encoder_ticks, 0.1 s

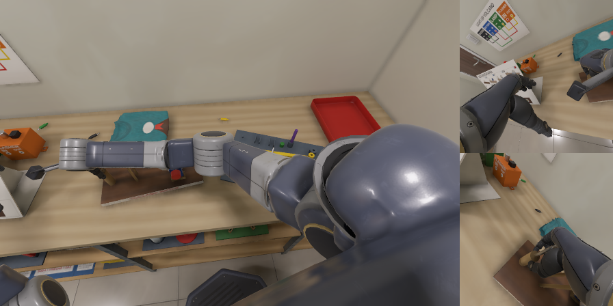R joints -12 63 -65 48 22 -68 67, 625 98 100, 1 7 -100, 100 -9 0, 12, tips 15 27 124, 16 65 126, 6 45 64, -10 42 57, -22 42 51. L joints 11 47 -1 94 7 -104 -6, 572 265 259, 0 0 -100, -100 0 0, 96, tips 15 12 123, 21 -106 124, 4 -106 125, -13 -107 122, -28 -104 102. Torso joints 622. Base. Camera 96 -41 674, 49 -34 -80, -57 -82 0
1916,2769,1310,2599,2298,1270,2811,12,15,27,124,16,65,126,6,45,64,-10,42,57,-22,42,51,2178,2584,2033,3112,2131,866,1978,96,15,12,123,21,-106,124,4,-106,125,-13,-107,122,-28,-104,102,622,0,0,2048

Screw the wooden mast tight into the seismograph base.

1916,2769,1310,2599,2299,1269,2811,18,11,23,124,20,68,126,6,45,67,-10,41,59,-22,40,53,2178,2584,2033,3112,2131,866,1978,96,15,12,123,21,-106,124,4,-106,125,-13,-107,122,-28,-104,102,622,0,0,2048
